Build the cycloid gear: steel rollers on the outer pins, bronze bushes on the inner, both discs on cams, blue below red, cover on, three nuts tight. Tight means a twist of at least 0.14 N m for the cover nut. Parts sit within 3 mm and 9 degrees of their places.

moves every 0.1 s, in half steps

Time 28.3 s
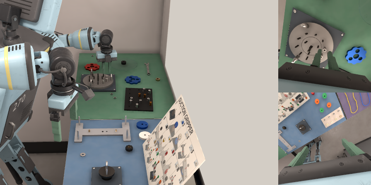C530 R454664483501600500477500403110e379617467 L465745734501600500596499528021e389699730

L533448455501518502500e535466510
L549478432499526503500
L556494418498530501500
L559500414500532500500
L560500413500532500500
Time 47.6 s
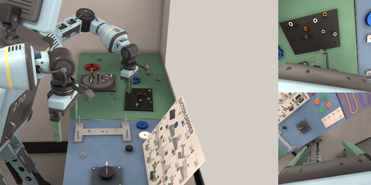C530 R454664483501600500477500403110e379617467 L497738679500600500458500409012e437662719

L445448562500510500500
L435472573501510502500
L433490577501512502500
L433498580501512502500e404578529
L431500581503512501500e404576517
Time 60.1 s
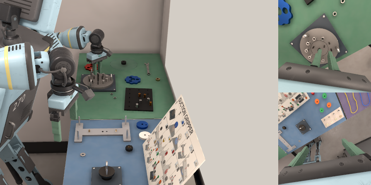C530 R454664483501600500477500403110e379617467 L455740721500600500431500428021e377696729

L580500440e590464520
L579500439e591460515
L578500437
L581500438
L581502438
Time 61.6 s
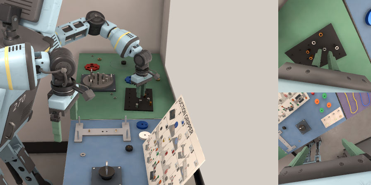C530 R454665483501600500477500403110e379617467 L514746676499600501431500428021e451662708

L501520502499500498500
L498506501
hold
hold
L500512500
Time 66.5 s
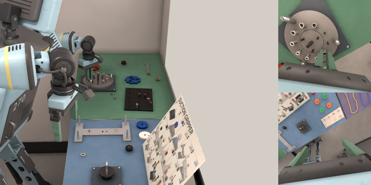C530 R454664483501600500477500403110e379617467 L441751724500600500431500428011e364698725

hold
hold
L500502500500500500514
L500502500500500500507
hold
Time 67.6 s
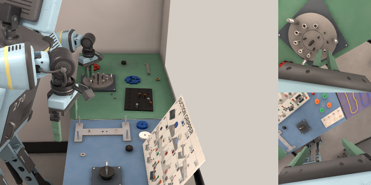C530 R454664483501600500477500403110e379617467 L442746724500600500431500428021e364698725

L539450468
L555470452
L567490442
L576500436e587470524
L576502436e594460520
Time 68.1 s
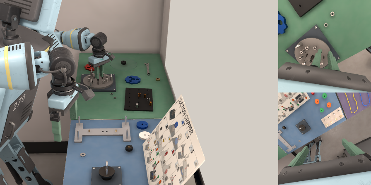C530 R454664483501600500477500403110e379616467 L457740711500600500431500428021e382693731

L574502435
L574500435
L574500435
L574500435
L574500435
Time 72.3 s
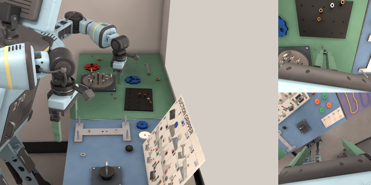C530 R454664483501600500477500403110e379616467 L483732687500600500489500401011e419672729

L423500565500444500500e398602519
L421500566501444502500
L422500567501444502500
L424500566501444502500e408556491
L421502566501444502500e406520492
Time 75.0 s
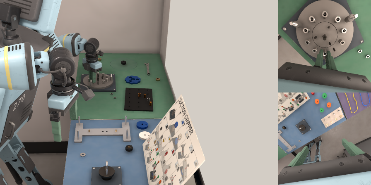C530 R454664483501600500477500403110e379616467 L446751718500600500572500431011e369699726

L500504500500500500507
hold
hold
hold
hold
L500476500
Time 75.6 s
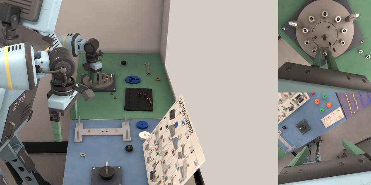C530 R454664483501600500477500403110e379616467 L446751718500600500572500431018e369699726

L502450499500500500503
L509432496
L522428490e536480515
L549450476e557472522
L574478464
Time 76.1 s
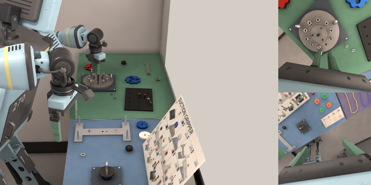C530 R454664483501600500477500403110e379617467 L454736714500600500572500431021e377695729

L590494458
L593500459
L593500456
L593500456
L593502456
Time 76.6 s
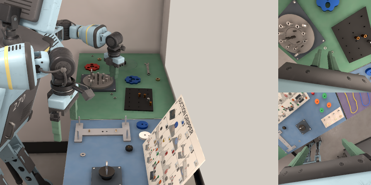C530 R454664483501600500477500403110e379617467 L479735703499600501572501431021e406682732

L595502455
L593502456
L594502458
Re502500499 L596502457e598454448
L595502455
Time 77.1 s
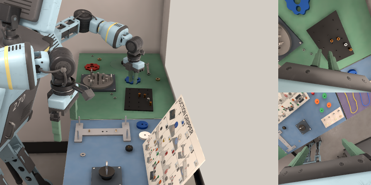C530 R454664483501600500477500403110e379617467 L506735690500600501573501431021e434664722

L593508456
L588518459
L571542466
L550564477
L525560491e533518466
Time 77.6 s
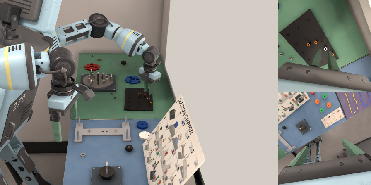C530 R454665483501600500477500403110e379617467 L525745681500600500572501431021e455663704

L507540500e517504482
L499520503499500498500e506500494
hold
hold
hold
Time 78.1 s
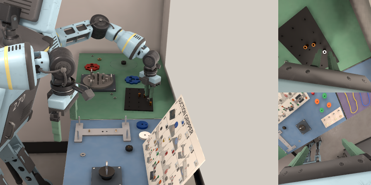C530 R454664483501600500477500403110e379617467 L525749681500600500573500431021e457664702

L498510497
L496520493e506502494
L495524496e508498490
L499518498e506498491
L500510500e504500495
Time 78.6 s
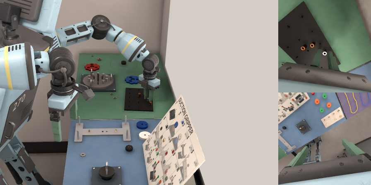C530 R454664483501600500477500403110e379617467 L524754681500600500573500431021e458664700

hold
hold
L500500500500500500479
L500500500
hold
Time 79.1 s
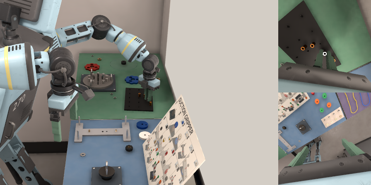C530 R454664483501600500477500403110e379617467 L524754681500600500573500431012e459664700

hold
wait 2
L500478500
L498454501
L488432508
L472426516500498500500
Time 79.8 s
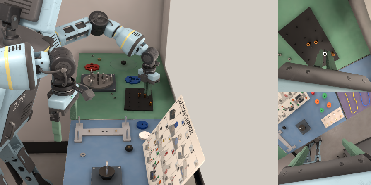C530 R454664483501600500477500403110e379617467 L523745681500600500572500431012e456659702

L445444529500496500500
L422474541499494503500
L412492545499492503500
L411498546500494500500
L410498545500494500500
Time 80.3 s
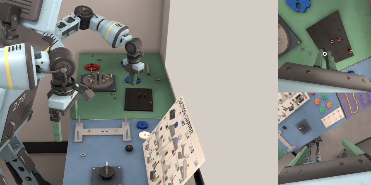C530 R454664483501600500477500403110e379617467 L500737693501600500576499435012e435659720

L410500545501494502500
L412500545501494502500
L412500545501492502500e392622532
L411500546501492502500e394618514
L407500548501494502500e397598500
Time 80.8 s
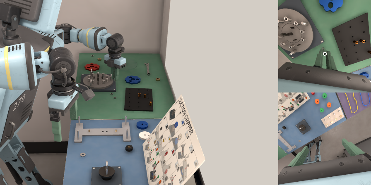C530 R454664483501600500477500403110e379617467 L479737704501600500580499440012e406687731

L407500548501494502500
L412504548501492502500e409552488
L420514542501494502500e414516492
L433524536502496503500e423496495
L459532525e450492497
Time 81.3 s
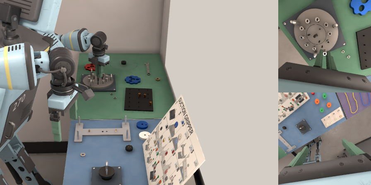C530 R454664483501600500477500403110e379617467 L455741716500600500583500444012e381699729

L483532511
L495520503
hold
L500500500
L500500500
L500502500
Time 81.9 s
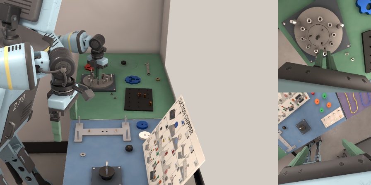C530 R454664483501600500477500403110e379617467 L454745716500600500583500444012e378699728

L500510500
L500518500
L499522498
L500522500
L500520500
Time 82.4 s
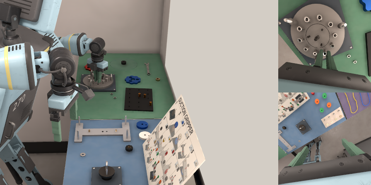C530 R454664483501600500477500403110e379617467 L454750716500600500583500444012e378699728

L500518500
L500510500
hold
hold
L500504500500500500514
L500504500500500500506
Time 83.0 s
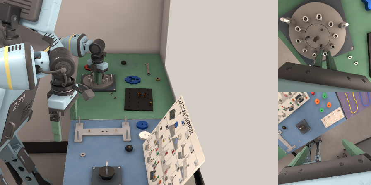C530 R454664483501600500477500403110e379617467 L454752716500600500583500444020e378700728

hold
hold
hold
hold
L500476500
L502452499
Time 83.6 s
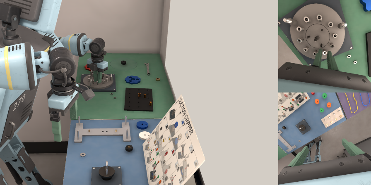C530 R454664483501600500477500403110e379617467 L454748716500600500583500444018e378700728

L508434495500498500505
L521428491498496501500
L547448481498492501497e559468517
L574474471500488500500
L590492465500484500500
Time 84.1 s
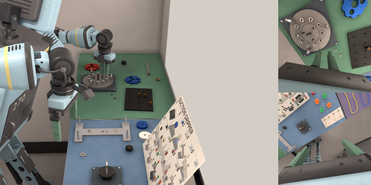C530 R454664483501600500477500403110e379617467 L464736712500600500586500449020e390693731

L595498462500484500500
L595500462500484500500
L595502462499484498500
L595502462499484498500
L595502462499484498500
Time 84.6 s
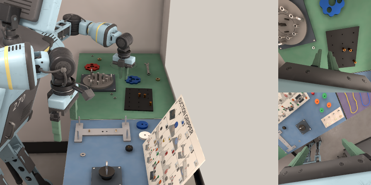C530 R454664483501600500477500403110e379617467 L492735701499600500594501465020e419672729

L594508460499484498500e601432453
Re500504500 L590516463499484498500e595456445
Re500500500 L574540471499488498500e580482448
L554560477501492497500e563496454
L527560490e541510471
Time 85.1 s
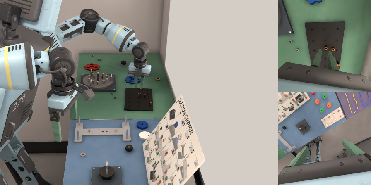C530 R454664483501600500477500403110e379617467 L512744692500600500597500476020e443662715

L508542497499498498500
L498524501
hold
hold
hold
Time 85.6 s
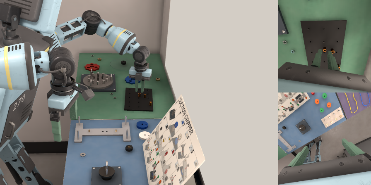C530 R454664483501600500477500403110e379617467 L513748692500600500597500477020e445663714

L500514500
L501526502
L500528500
L502520499
L500512500
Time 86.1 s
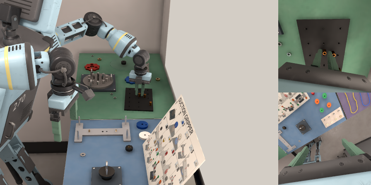C530 R454664483501600500477500403110e379617467 L513754692500600500597500477020e447665713

hold
hold
L498500501500500500480
hold
hold
hold
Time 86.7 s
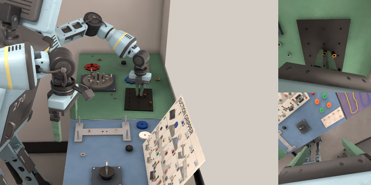C530 R454664483501600500477500403110e379617467 L513754692500600500597500477011e447665713

hold
hold
L502478499
L500452500
L493430504
L482418509
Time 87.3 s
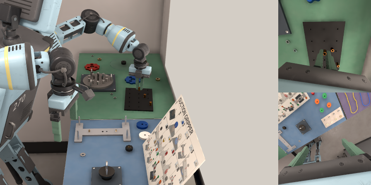C530 R454664483501600500477500403110e379617467 L512743693501600500597499477011e444662715

L459424522
L437442532
L421468540
L412488545
L409498547
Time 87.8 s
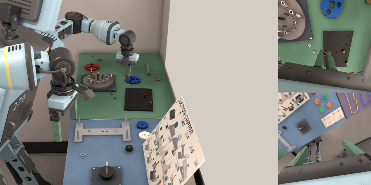C530 R454664483501600500477500403110e379617467 L492732703501600499597499476011e422669728

L411500546e402592528
L410500545e404586515
L409502547e410576504
L409500547
L408504546e409550492
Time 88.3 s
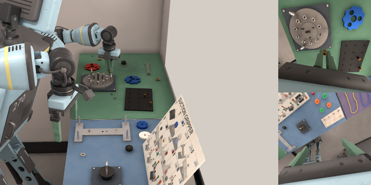C530 R454665483501600500477500403110e379617467 L468732715501600499597499476011e396693731

L414510544e410516494
L424520540e415500494
L448538527
L477550513
L493550504
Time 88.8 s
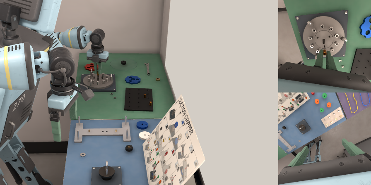C530 R454664483501600500477500403110e379617467 L454740722500600499597500476011e378696729

L498538501
L500520500
L500506500
hold
hold
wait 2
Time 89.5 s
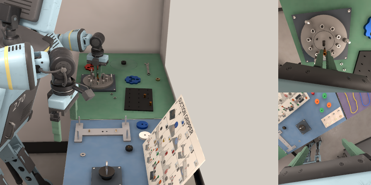C530 R454664483501600500477500403110e379617467 L453745722500600499597500476011e377697729

L500510500
L500518500
L500522500
L500522500502500499500
L500522500
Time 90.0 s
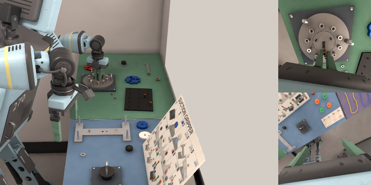C530 R454664483501600500477500403110e379617467 L454749722500600500597500476011e376698728

L500518500
L500510500
hold
hold
L500504500500500500514
L500504500500500500506
